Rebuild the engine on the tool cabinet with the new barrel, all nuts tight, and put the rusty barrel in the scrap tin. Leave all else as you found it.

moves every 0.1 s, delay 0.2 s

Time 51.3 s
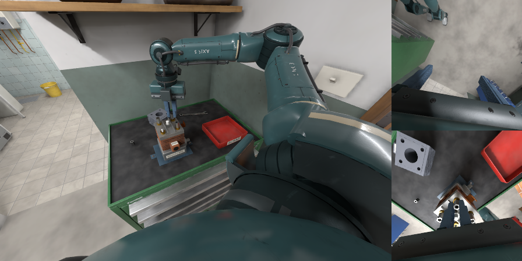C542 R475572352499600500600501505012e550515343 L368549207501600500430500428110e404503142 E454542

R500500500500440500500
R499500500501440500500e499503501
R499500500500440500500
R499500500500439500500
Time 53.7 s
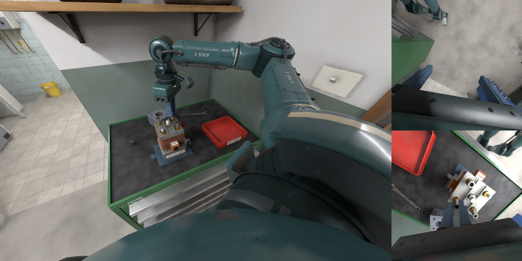C542 R476570352499600500470499405012e550522345 L368549207501600499430500428110e404503142 E454542

R485486505500530500500e484488500
R478495507500541500500e478488500
R474503508500549500500e476491500
R473511508500552500500
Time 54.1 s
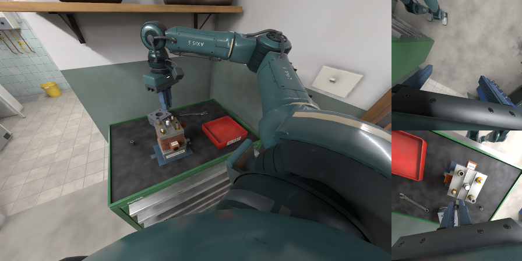C542 R471563354499600500441500419012e546518345 L368549207501600499430500428110e404503142 E454542

R473518509500553500500
R473524509500552501500
R473527509500552501500
R473527508501553500500e471506499
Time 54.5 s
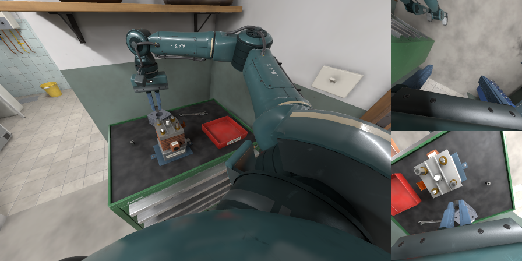C542 R459569357500600500401500483012e534516345 L368549207501600499430500428110e404503142 E454542

R473527508501553500500e470504497
R473527508501552501500
R473527509500552501500
R473530509500553501500
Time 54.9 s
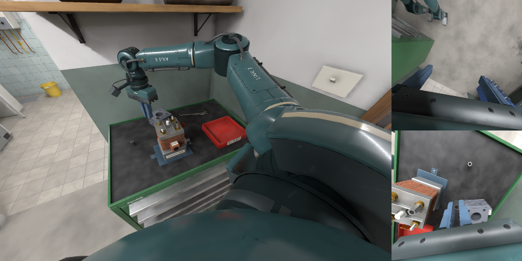C542 R447580361500600500418500557012e522519345 L368549207501600499430500428110e404503142 E454542

R473534509500552500500
R475538508501549500500
R478540507501543501500
R486535504501528501500
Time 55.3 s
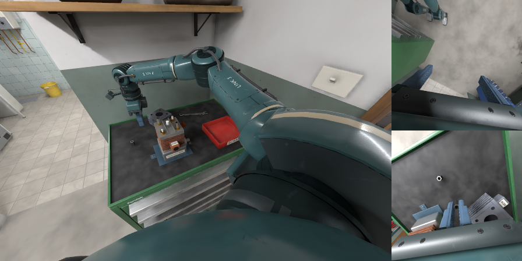C542 R436594365500600500481500598012e508526342 L368549207501600499430500428110e404503142 E454542

R493528502500514500500
R498519501500505500500
R499511500
R500505500
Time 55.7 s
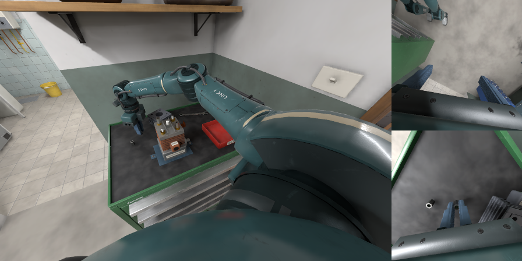C542 R430608367500600500518500598012e498535339 L368549207501600499430500428110e404503142 E454542

hold
hold
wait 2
R500500500500500500510
hold
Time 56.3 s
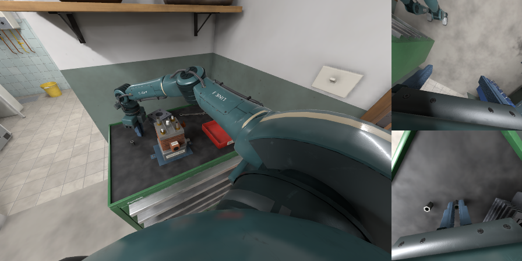C542 R430610367499600500518500598012e498537338 L368549207501600500430500428110e404503142 E454542

hold
hold
R500499500
hold
hold
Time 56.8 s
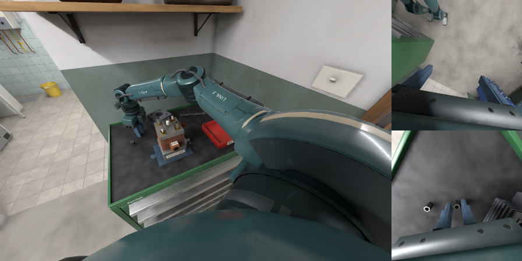C542 R430610367499600500518500598022e498537338 L368549207501600500430500428110e404503142 E454542

hold
R501489500
R502477500500502500500
R506468497500510500500e511475503
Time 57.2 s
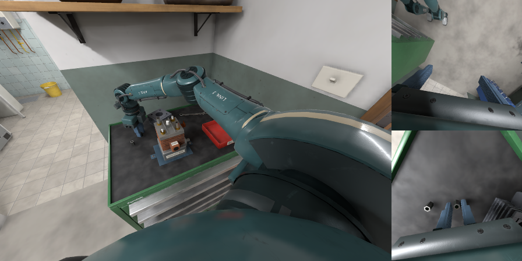C542 R430610366499600500518500598022e498536338 L368549207501600499430500428110e404503142 E454542

R513465493500518500500e517471506
R520462490500529500500
R526460487500537500500
R528459485499540500500
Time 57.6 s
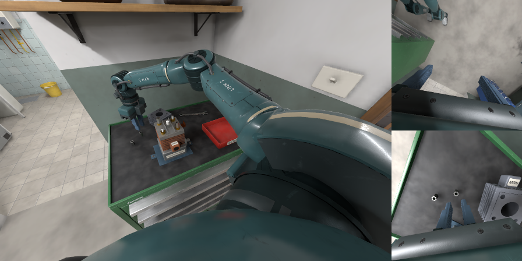C542 R434596365499600501536500593022e503527340 L368549207501600500430500428110e404503142 E454542

R528458485499540500500
R528458485499541500500
R529460485499541500500
R531467485500544499500e532477495
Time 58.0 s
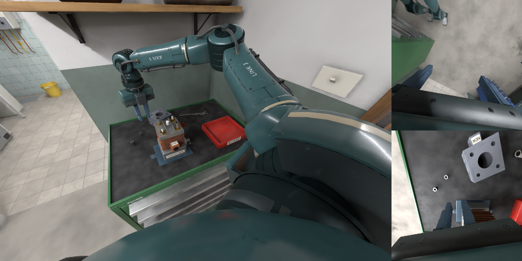C542 R446578358498600501582501557022e517515342 L368549207501600500430500428110e404503142 E454542

R533475484499548499500e532479494
R534486482499550500500
R535495481499551500500e536500499
R535499482499552499500e535505499
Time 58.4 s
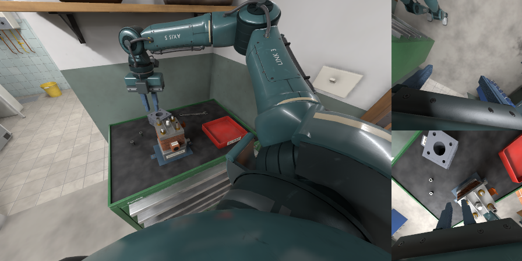C542 R459565351498600500600502493022e532505341 L368549207501600500430500428110e404503142 E454542

R534500483499551499500
R532502484500548499500
R528506485500542500500e528512499
R519511490499529500500e519515501
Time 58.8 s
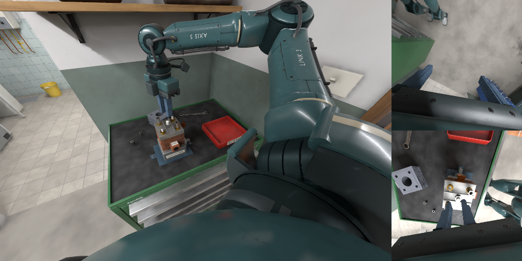C542 R474564343498600500568501427022e548505339 L368549207501600500430500428110e404503142 E454542

R510516495499516500500
R504518498
R501517499
R500511500500500499500
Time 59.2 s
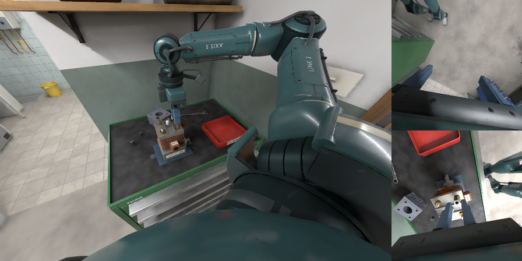C542 R481569339498600500537501407022e557509339 L368549207501600500430500428110e404503142 E454542

R500504500500500500478
R500500500500500500500
hold
hold
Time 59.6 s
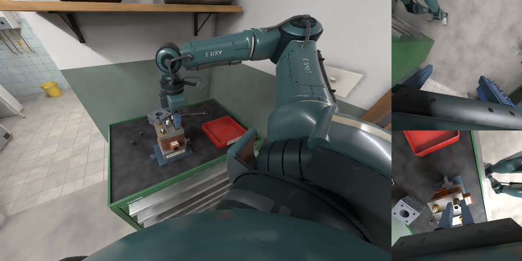C542 R482573339499600500537501407014e557511340 L368549207501600499430500428110e404503141 E454542

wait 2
R500499500500476500500
R500499500500451500500
R500499500500441500500e500502501
R500499500500440500500
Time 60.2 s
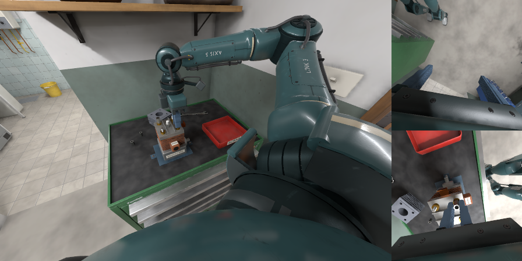C542 R481573339499600500549501413014e557512340 L368549207501600499430500428110e404503142 E454542

R500499500500440500500
R500499500500440500500
R500499500501441500500e500503501
R500499500501441500500
